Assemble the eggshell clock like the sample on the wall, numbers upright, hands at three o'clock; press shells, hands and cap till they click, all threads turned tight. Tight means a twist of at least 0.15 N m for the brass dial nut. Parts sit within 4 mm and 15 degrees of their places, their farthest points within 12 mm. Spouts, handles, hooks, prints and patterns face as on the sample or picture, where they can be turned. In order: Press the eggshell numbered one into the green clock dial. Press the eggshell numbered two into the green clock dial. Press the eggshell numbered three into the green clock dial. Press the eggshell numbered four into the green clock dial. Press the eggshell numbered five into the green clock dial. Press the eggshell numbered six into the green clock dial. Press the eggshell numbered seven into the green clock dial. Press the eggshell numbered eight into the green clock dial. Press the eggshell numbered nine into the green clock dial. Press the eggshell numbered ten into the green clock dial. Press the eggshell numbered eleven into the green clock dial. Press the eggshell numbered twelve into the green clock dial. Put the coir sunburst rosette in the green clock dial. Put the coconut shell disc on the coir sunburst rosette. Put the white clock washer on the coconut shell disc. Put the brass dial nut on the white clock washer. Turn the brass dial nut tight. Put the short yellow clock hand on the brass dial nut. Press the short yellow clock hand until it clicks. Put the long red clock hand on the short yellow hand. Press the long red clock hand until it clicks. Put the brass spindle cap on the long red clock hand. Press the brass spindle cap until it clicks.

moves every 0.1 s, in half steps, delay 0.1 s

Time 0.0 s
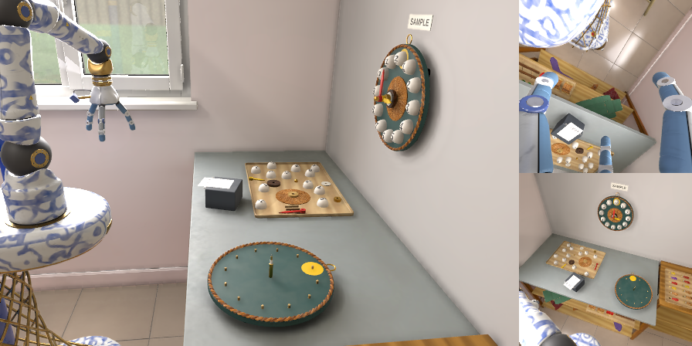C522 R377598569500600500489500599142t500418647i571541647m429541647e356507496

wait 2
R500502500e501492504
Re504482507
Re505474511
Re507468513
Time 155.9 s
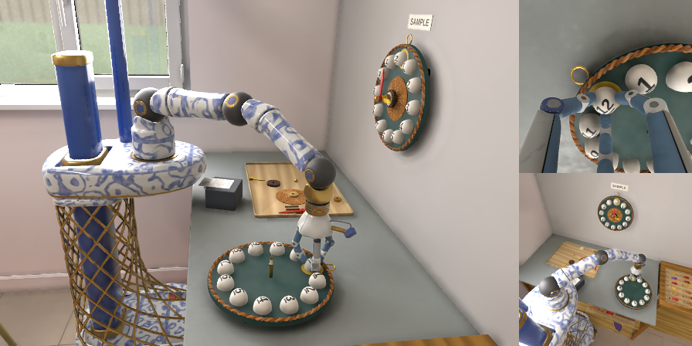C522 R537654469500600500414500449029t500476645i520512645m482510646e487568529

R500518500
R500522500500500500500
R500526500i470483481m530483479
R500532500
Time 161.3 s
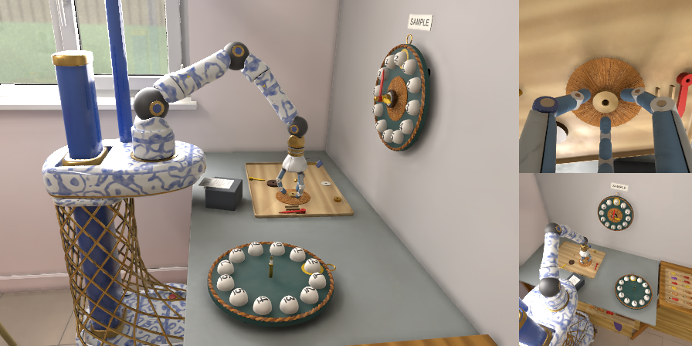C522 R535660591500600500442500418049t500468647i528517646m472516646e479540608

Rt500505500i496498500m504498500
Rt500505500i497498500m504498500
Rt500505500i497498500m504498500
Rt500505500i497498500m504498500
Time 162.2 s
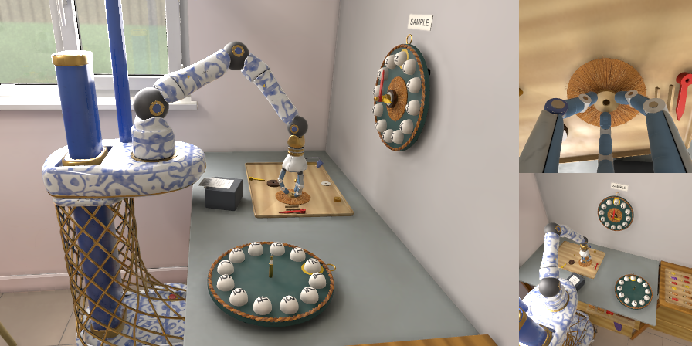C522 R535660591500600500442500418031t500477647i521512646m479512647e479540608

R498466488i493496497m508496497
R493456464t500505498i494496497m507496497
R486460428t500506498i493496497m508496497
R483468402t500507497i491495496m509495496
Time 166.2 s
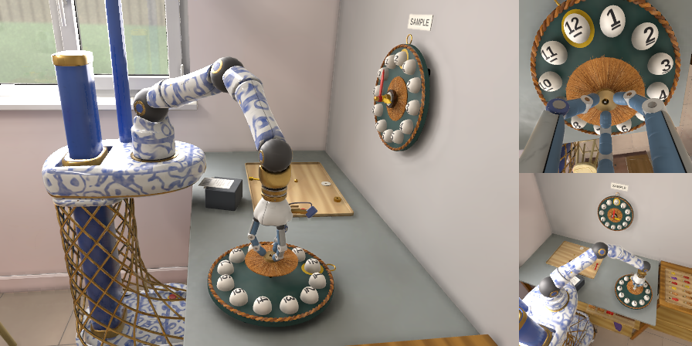C522 R509640459500600500442500418025t500481646i519511646m482511646e479544527

R500518500
R500524500
R500532500
R500534500
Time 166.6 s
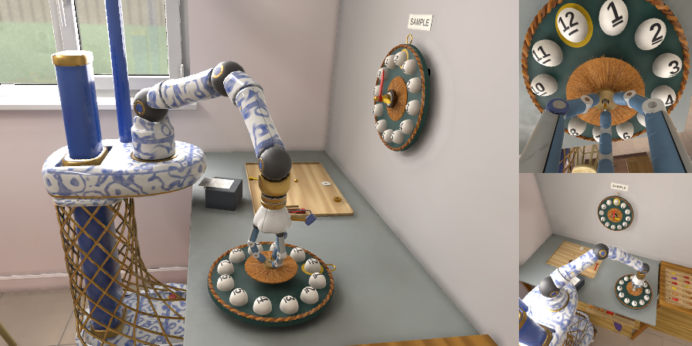C522 R509647459500600500442500418025t500481646i519511646m482511646e480548526

R500530500
R500522500
R500514500
hold
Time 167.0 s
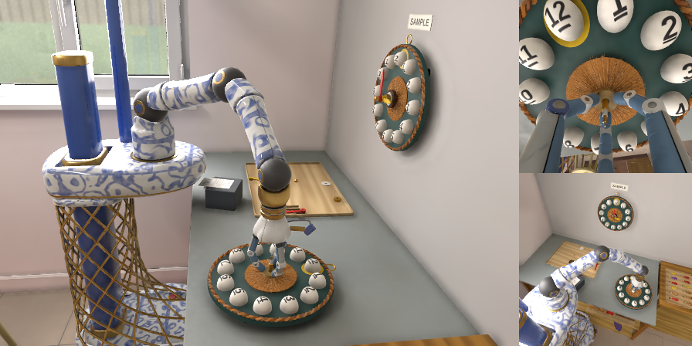C522 R509652459500600500442500418025t500481646i519511646m482511646e480551525

R500502502
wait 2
Rt500509496m512493494
Rt500502498i495498497m505497497
Rt500487500i508505500m491505500
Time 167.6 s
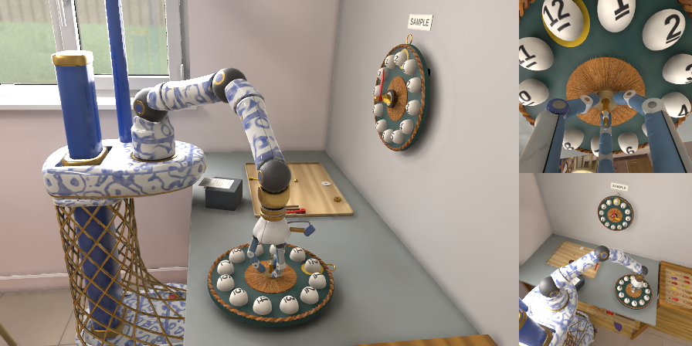C522 R509652460500600500442500418025t500481646i519510646m482511646e480551525

Rt500476501i518511501m481511501
Rt500477501i519512501m480512501
Ri513508501
Rt500495500m494503500
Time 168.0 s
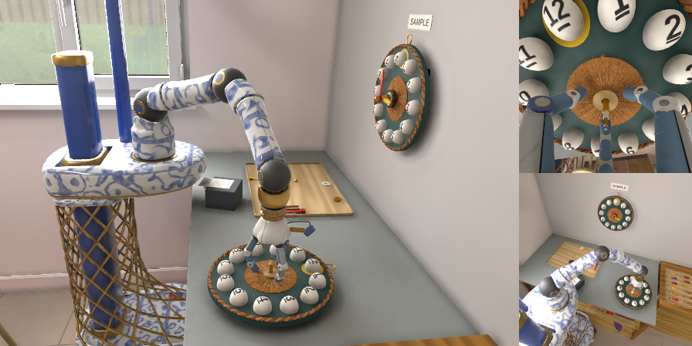C522 R509652460500600500442500418068t500457646i536521647m464521647e480551525

hold
R500496500
R500474500500498500500e502490508
R500448502500496500500
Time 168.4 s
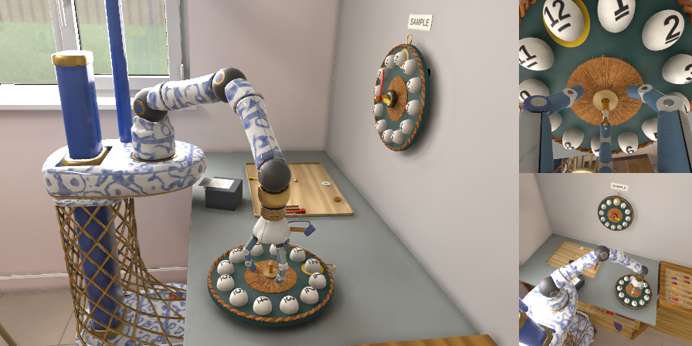C522 R509650459500600500443500418072t500456647i538522647m462522647e480550526

R500424510500496500500
R499414526500496500500
R502438560500496500500
R504474592500496502500
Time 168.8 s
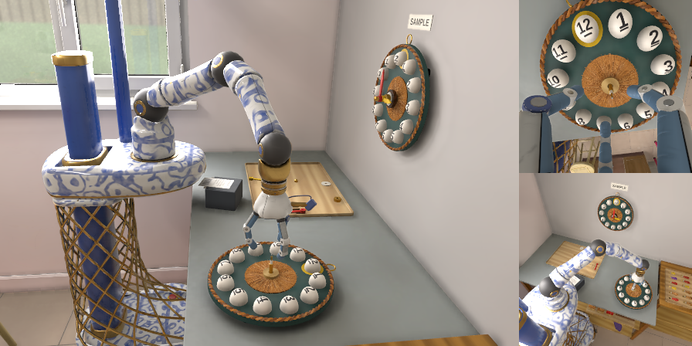C522 R509635464501600499445500416072t500456647i538522647m462522647e479541531

R507496608502494502500
R505506610
R505512608500496502500
R505514608500496502500
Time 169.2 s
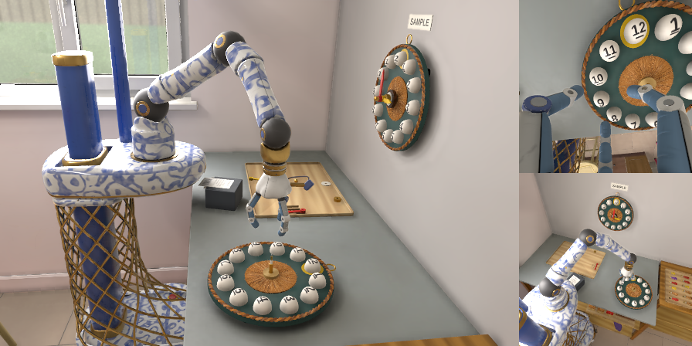C522 R511635490500600499449500414072t500456647i538522647m462522647e479527550

R505514610502496502500
R505512608502496500500
R505512608500494500500e494482566
R505514610
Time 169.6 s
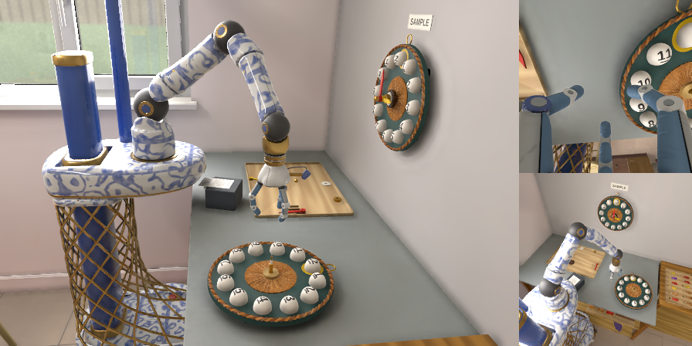C522 R512638511501600500451500413072t500456647i538522647m462522647e477522561

R505514608502496502500
R505512606502494502500
R505512606
R505514610502496500500
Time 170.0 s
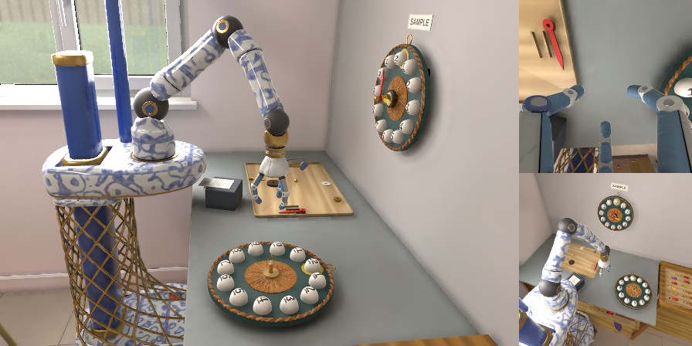C522 R514641539500600499455499411072t500456647i538522647m462522647e474519578

R505512608502494500500
R505512606500496500500
R505512608500496500500
R507512608502494500500
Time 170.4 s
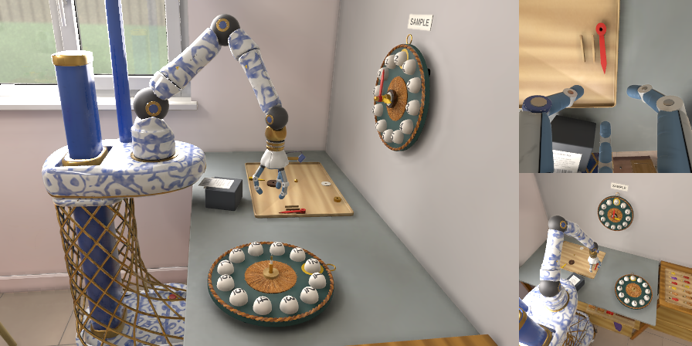C522 R515644560500600499457499410072t500456647i538522647m462522647e472518588

R505512606502496500500
R505514608500496500500
R505514610500496500500
R505512608502496500500
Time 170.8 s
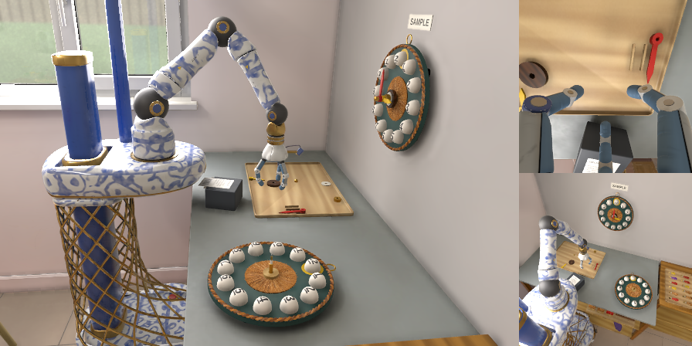C522 R516647587500600499461499408072t500456647i538522647m462522647e467521604

R505512608502494500500
R505512604
R503512594500496500500
R502510582500494500500
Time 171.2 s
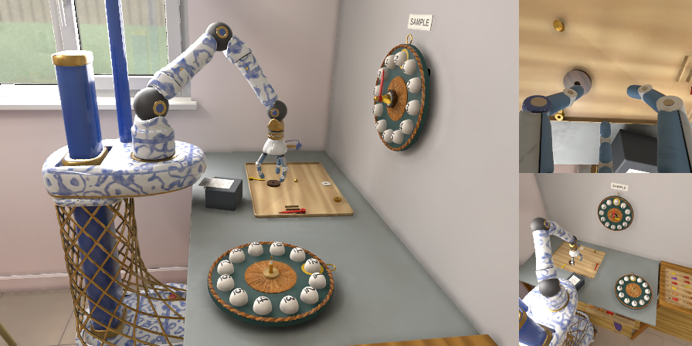C522 R517650607500600499464499407072t500456647i538522647m462522647e464525614

R504506558
R501504536502496500500
R500502518
hold
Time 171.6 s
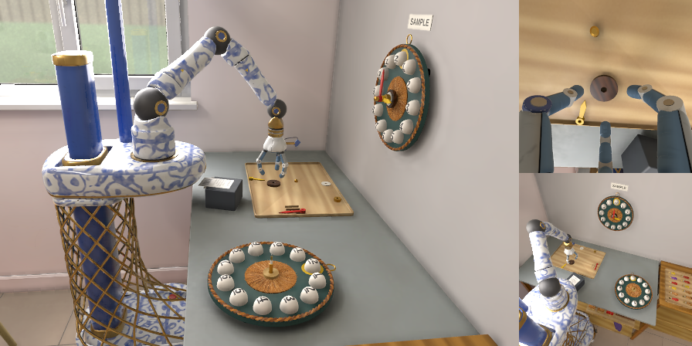C522 R518651619500600499467499406072t500456647i538522647m462522647e462529620

hold
hold
R502524498e508518508
R502546498
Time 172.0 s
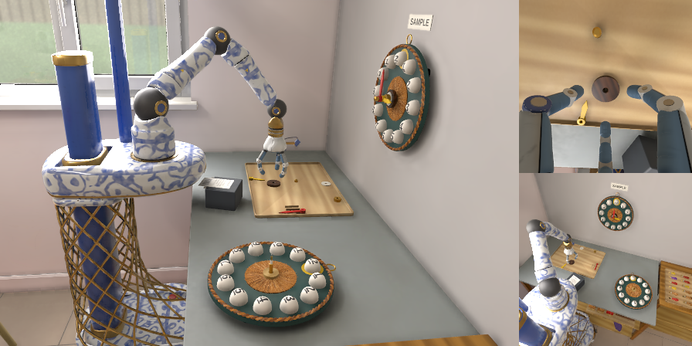C522 R518652619500600500467500406072t500456647i538522647m462522647e462529620

R502546500
R500534498
R500518498
hold
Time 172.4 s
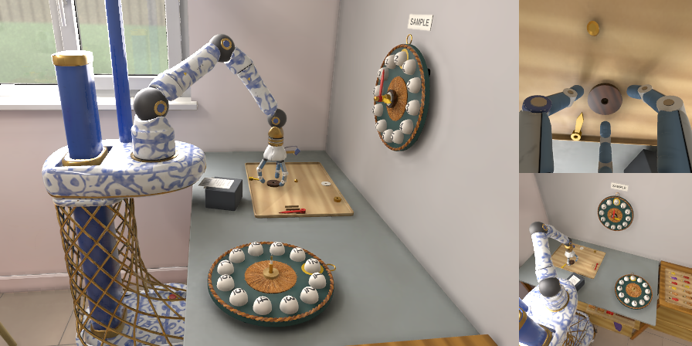C522 R518661619500600500467499406072t500456647i538522647m462522647e466535622

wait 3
Rt500503500i497498500m503499500
Rt500505500i495497500m504498500
Rt500505500m504498500
Rt500505500i495497500m504497500
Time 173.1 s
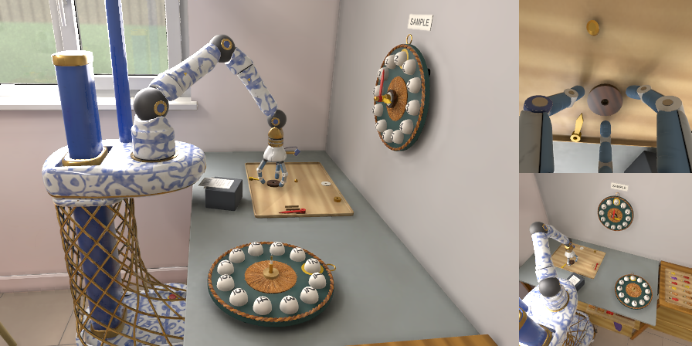C522 R518661619500600500467500406065t500459647i535520647m465521647e466535622

Rt500505500i495497500m504497500
Rt500505500i495497500m504497500
Rt500505500i495497500m505498500
Rt500505500i495497500m505498500
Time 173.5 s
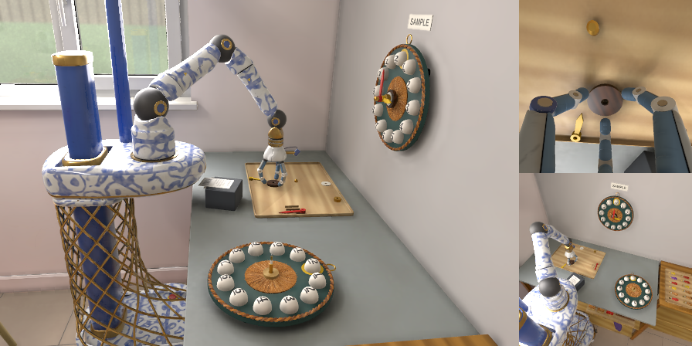C522 R518661619500600500467500406055t500465647i530517647m469518647e466535622

Rt500505500i495497500m505498500
Rt500505500i495497500m504497500
Rt500499500i500500499m504497500
Rt500505498i492496497m507496497
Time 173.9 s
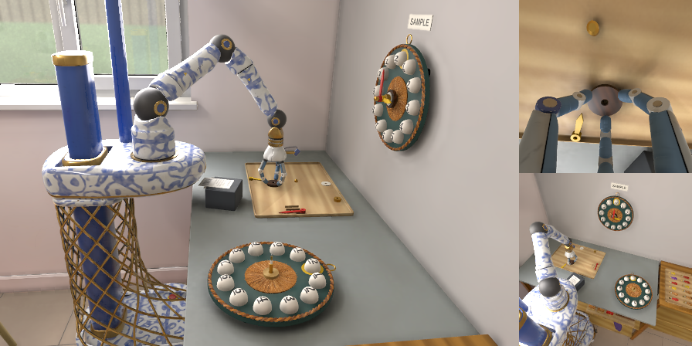C522 R518661619500600500467500406044t500470647i525515647m473516647e466535622

R500498498t500508497i490494496m510495496
R500480492t500509498i489494497m509495497
R499460480i489494496m510495496
R497460450t500509497i489493495m511494496
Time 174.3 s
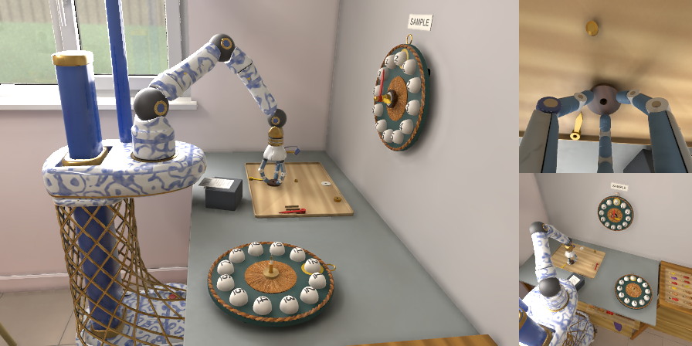C522 R518659618500600500467500406039t500472646i523514646m476514646e465534621

R496468420t500510497i488492495m513494495
R495476402t500511496i487491494m514493494
R495482400t500512496i486491494m515492494
R497484400t500513495i485490493m516492493
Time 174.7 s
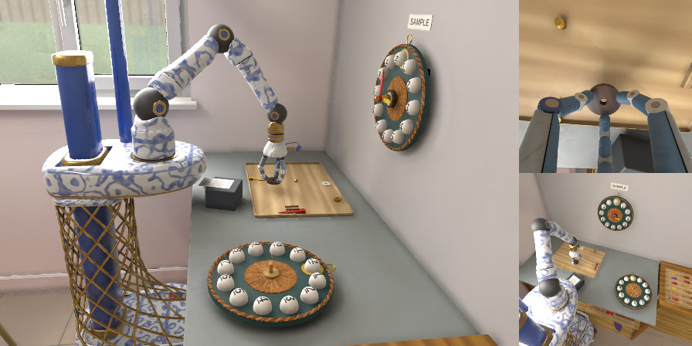C522 R517651602500600500467500406039t500472646i522514646m475513646e466526612

R495484398i484489492m518491492
R495484396t500514494i484489491
R495484398t500515494i483488491m520490491
R495486400t500516493i482487490m521490490
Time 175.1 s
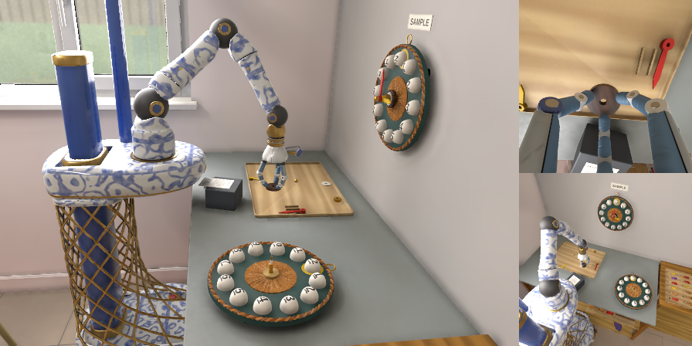C522 R516648577500600500467500406039t500472646i521514646m474513646e471520596

R495484400t500517493i481487489m522489489
R495484398t500518493i480486489m523489489
R495484398t500518492i479485488m524488488
R495484398t500519492i478485487m525488487
